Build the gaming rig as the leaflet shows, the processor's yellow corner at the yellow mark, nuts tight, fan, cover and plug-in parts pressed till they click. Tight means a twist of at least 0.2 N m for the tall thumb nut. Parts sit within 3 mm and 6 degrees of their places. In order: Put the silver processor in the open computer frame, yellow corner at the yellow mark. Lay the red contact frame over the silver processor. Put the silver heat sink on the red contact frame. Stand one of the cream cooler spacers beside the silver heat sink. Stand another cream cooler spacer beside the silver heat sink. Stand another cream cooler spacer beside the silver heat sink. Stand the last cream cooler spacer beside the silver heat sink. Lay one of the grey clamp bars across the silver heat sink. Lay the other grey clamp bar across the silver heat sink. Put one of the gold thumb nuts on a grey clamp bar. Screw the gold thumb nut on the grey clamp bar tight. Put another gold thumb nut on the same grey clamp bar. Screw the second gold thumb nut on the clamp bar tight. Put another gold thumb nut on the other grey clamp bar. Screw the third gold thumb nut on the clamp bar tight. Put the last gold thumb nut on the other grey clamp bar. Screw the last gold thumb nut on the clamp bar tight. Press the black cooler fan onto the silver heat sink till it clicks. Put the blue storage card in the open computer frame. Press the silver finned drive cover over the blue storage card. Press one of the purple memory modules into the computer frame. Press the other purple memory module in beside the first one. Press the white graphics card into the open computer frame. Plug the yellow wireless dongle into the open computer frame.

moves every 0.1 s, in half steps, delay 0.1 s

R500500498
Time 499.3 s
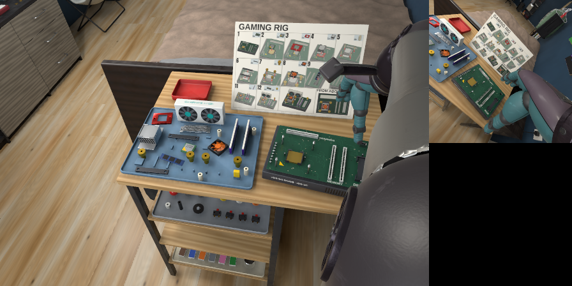C547 R556609364500600500502500600096t515488623i521606624m504606625r487607622l472604602e521533261

B502503498
B507510493
R500498500 B514520485
B521531478
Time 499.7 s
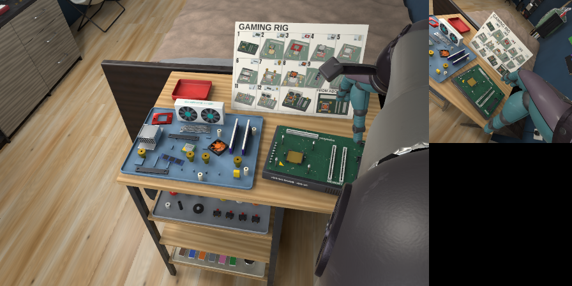C547 R556609365500600500504500600096t515488623i521606624m504606625r487607622l472604602e520533262

B527540471
B533547466
B537551462
B539555459
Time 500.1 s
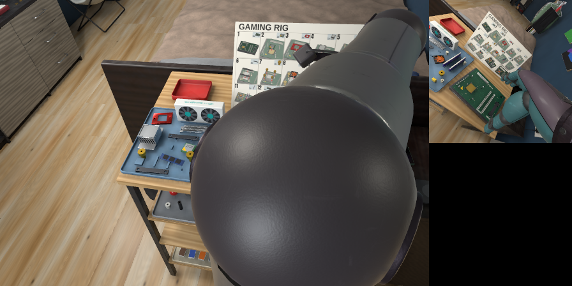C547 R550609373500600500512500599096t515488623i521606624m504606625r487607622l472604602e507533272

B540556458
R499500498 B540556459
B538553461
B535549464
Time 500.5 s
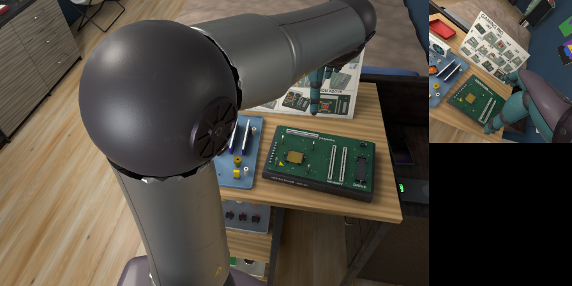C547 R543609386500600500524500597096t515488623i521606624m504606625r487607622l472604602e488533290

B530542468
B524534475
B517525482
B510515489
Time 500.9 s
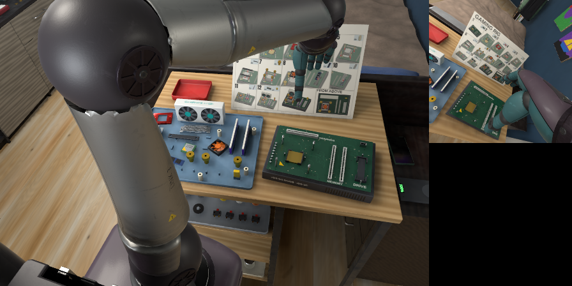C547 R539609396500600500532500595096t515488623i521606624m504606625r487607622l472604602e476533306

hold
hold
hold
hold
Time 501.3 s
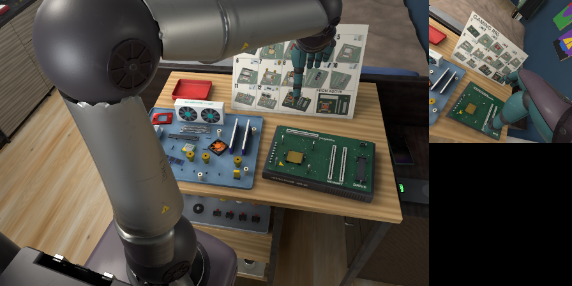C547 R539609396500600500533500594096t515488623i521606624m504606625r487607622l472604602e473533309

hold
hold
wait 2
Ri499500500m500496500
Ri497500500m500476497r500484501l500495502
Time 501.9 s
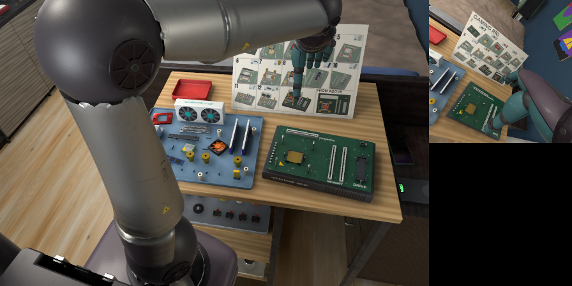C547 R539609397500600500533500594096t515488623i521606624m504606625r487607622l472604602e473533310

Ri496500500m501449480r500456492l502471507
Ri495500500m502445456r502438465l506442491
Rm502466457r503453448l507442463
Rm501488474r502479458l505468455
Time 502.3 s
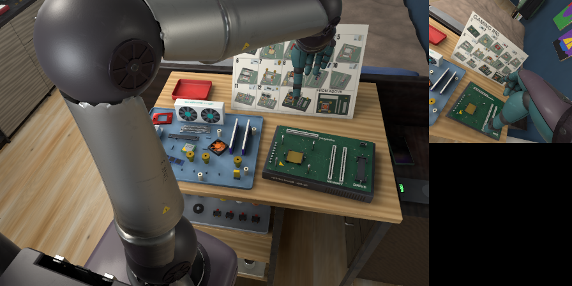C547 R539609397500600500533500594077t515488623i517605624m505555605r488561612l474572608e473533310

Rm501497492l501493470
Rm500499495l500500490
Rr500500498l501500498
Rr500500498l501500498
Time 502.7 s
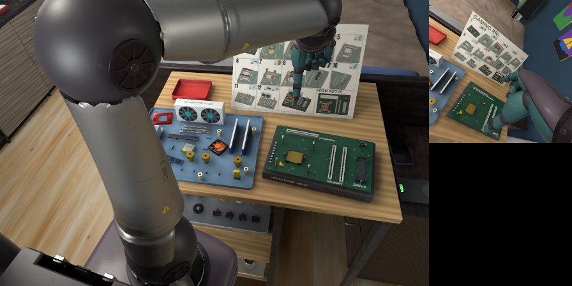C547 R539609397500600500533500594072t515488623i515605624m506543577r490540570l479539564e473533310

Rm500500499r500500498
Rr500500498l500500498
Rl500500498
Rt500501501i500498501r500501498l500500498
R489494502t500512502i500483502
R475486506t500512501
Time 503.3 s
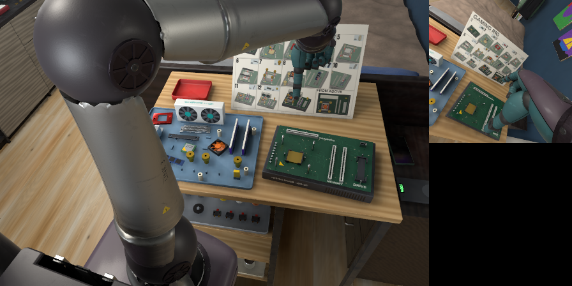C547 R539609397500600500533500594072t515488623i515605624m506544575r490540567l479539560e473533310

R446482514500502500500t500513501i500487500
R416482523i500491499
R390490532500504500500i500489500
R377496537t500503498i500495500
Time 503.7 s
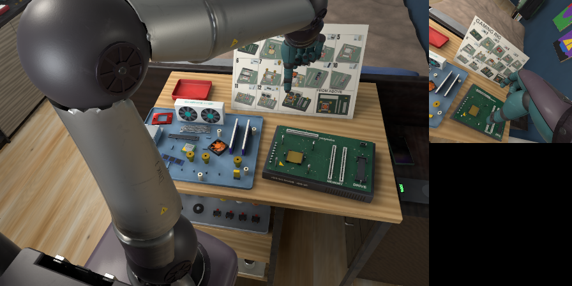C547 R532607399500600500534500594047t515503626i515586625m506544575r490540566l479539560e470533307

R373502538500504500500t500507499i500495500
R371506539500504500500t500510500
R371512539500504500500t499500500i500498500
R371516539501504502500t500512499i501485498m500500498r500500499l500500498
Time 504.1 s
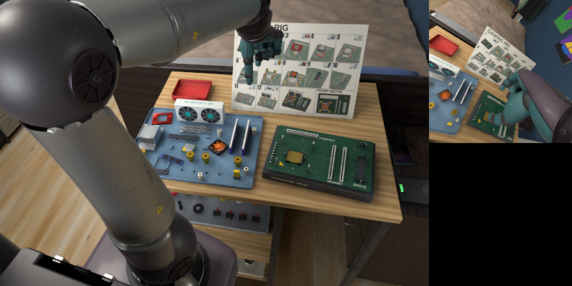C547 R511607406500600499536500593036t515510624i515578625m506544575r490540566l479539560e465533303

R372520540501504502500t500503500i500499500m500500499r500500501l500500499
R374524539501504502500t501504500m500500501r500500501
R376532538500504500500t500500501m500500501r500500501l500500501
R377540537t500501500
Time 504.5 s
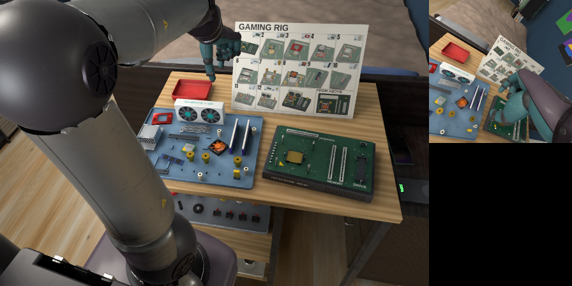C547 R489610413500600500538500593028t515516624i515574625m506543574r490540566l478539559e465533303

R385550535502504499500i500501500
R395562531503504501500
R419566524
R447564516501502502500
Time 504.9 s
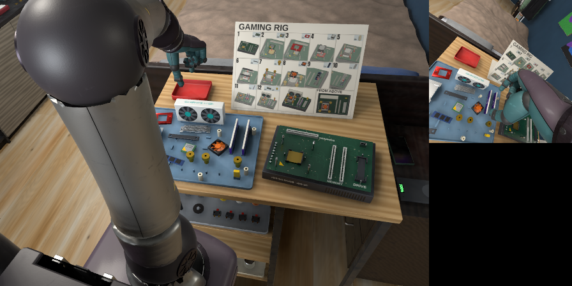C547 R470618419501600500540500592029t515517625i515577625m506543574r490540566l478539560e471533311

R474546507
R491526501
hold
hold
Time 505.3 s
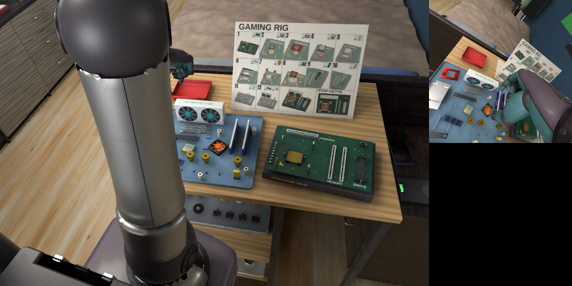C547 R462627421500600500540500591029t515517624i515577625m506543574r490540566l478539560e475534319

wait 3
R502498496
R504496495
hold
hold
